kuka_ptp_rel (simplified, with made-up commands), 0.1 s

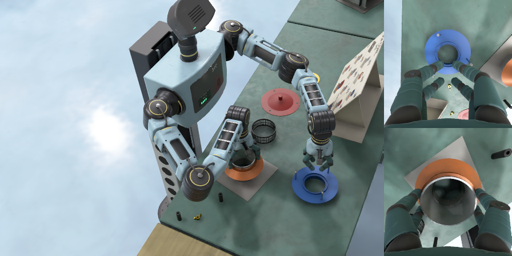R joints 74 33 -93 134 -110 94 50, 287 -66 893, 5 -4 -100, -62 -78 0, 94, tips 19 -54 131, 19 56 132, -19 56 132, -19 -54 132. L joints 78 3 -71 58 -110 98 -105, 552 1 952, 0 0 -100, -92 -39 0, 14, tips 19 15 131, 19 -15 131, -19 -15 131, -19 14 131. Torso joints 696. Base. Camera 885 -961 2292, -45 49 -74, 82 56 -13

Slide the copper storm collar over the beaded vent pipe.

R: PTP_REL {A1 -0.35, A2 -0.04, A3 -0.51, A4 -0.38, A5 -0.70, A6 -0.41, A7 -0.17}
R: GRIP(79.2)
L: GRIP(14.6)
